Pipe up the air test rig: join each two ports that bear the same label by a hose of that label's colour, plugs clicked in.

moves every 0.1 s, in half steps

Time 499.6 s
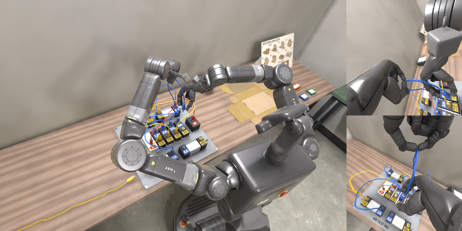C549 R530677416482592464440519578032t515524625i524570626m506570625r490540566l479539560e632637430 L515649429512596527461529413000t517462607i519448608m507455563r490457556l478458551e478642328

hold
hold
hold
hold
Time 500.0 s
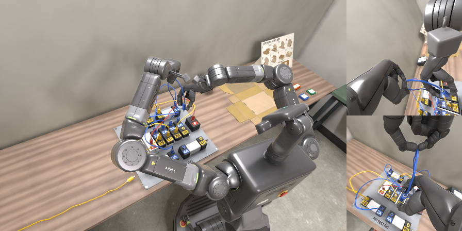C549 R530677416482592464440519578032t515524625i524570626m506570625r490540566l479539560e632637430 L515649429512596527461529413000t517462607i519448608m507455563r490457556l478458551e478642328

hold
R503500499501500498500t500506500i500494500m500495500
R501500498
R501500498499498497500t500506500i500494500m500495500
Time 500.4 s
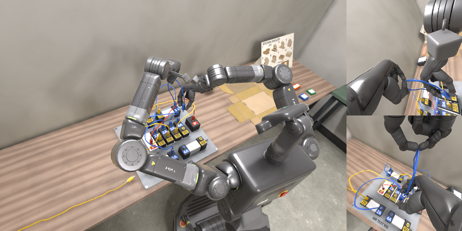C549 R530677416483592464440519578022t516529625i524565626m506566625r490540566l479539560e631637429 L515649429512596527461529413000t517462607i519448608m507455563r490457556l478458551e478642328

Rt499505500i500494500m500495500
R503498499500500500500t499505500i500494500m500495500
Rt500505500i500494500m500495500
Rt500506500i500494500m500495500
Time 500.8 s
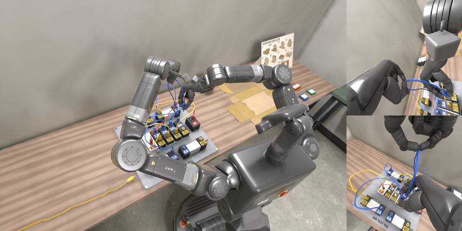C549 R530677416484592464440520578011t515534625i524558626m506561626r490540566l479539560e631637429 L515649429512596527461529413000t517462607i519448608m507455563r490457556l478458551e478642328

Rt500501500i500494500m500499500
Rt500503499i500497499m500498499
Rt501512496i499495498m500495498r500500499l500500499
R503498499t502521492i498493496m499491496r500500497l501500497
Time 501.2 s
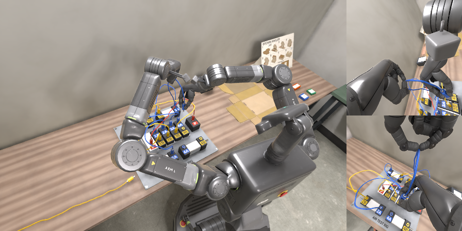C549 R530677416484592464440520578008t515535625i524555626m506560626r490540566l479539559e631637429 L515649429512596527461529413000t517462607i519448608m507455563r490457556l478458551e478642328

Rt502519493
Ri498492497r500500497l501501497
Rt502517494m500490496r500500497l501500497
Ri498491497r500500497l500500498
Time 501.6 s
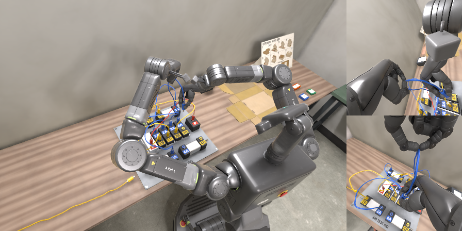C549 R530677416484592464440520578007t515536624i524556626m506560626r490540562l479539555e631637429 L515649429512596527461529413000t517462607i519448608m507455563r490457556l478458551e478642328

Rr500500497l500500498
Rt502518494r500500497l500500498
Rm500489495l500501498
Rt502519493i498491496r500501498l500501498
